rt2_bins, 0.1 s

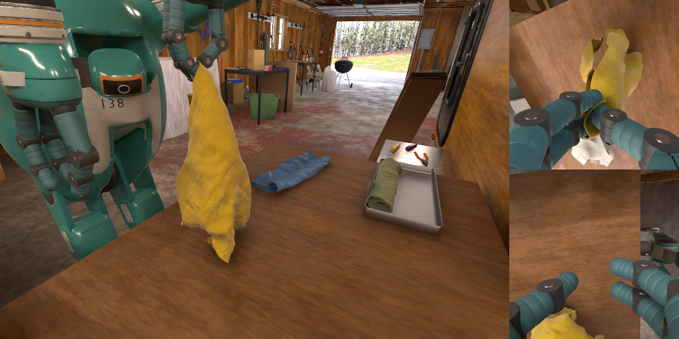R 392 -263 988, -1 0 -100, -100 1 1, 26, tips 0 -22 146, 12 21 147, -12 21 147. L 435 -85 1105, 3 -11 -99, 35 93 -10, 0, tips 0 2 144, 12 -1 147, -12 -1 146. Base. Camera 725 -394 1138, -47 78 -41, 85 53 3

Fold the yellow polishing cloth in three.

0 128 128 128 128 128 128 202 128 128 128 128 128 128 128 128 128 136 132 121 129 127 128 255 128 128 128 128 128 128 128 128 128 128 128 128
